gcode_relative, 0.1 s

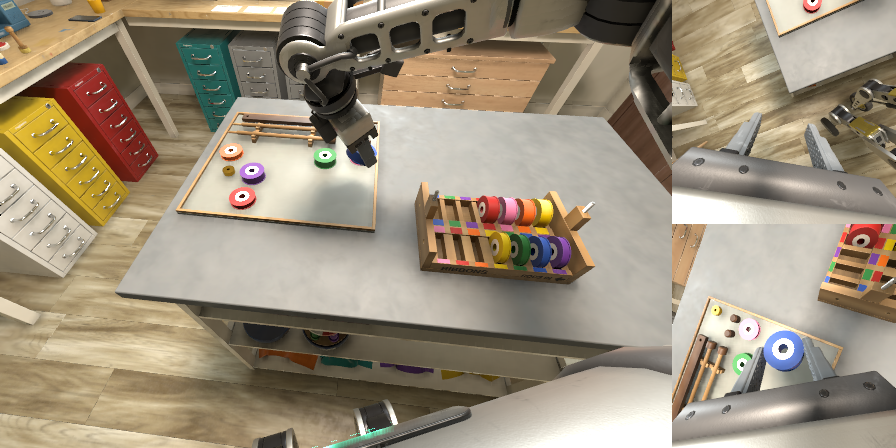R 498 -160 121, 20 -43 -88, -97 -23 -11, 51. L 335 327 217, 31 -15 -94, -79 -59 -17, 61. Base. Head -14 52. Camera 113 -18 427, 60 -15 -79, -24 -97 0

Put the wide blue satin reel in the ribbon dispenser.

T1 G91 G1 X-12.1 Y-17.3 Z12.3 A6.4 B0.2 C-2.3 S45.0
